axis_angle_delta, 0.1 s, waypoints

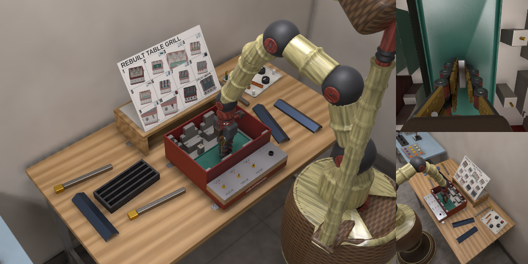R 548 -21 60, 1 0 -100, 99 -12 1, 11. Base. Camera -284 1041 1503, 48 -52 -70, -74 -67 0

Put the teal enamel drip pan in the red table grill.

position: 0.0 0.0 -0.2; rotation: 0.95 0.31 -0.07 0.4; gripper: 0.0
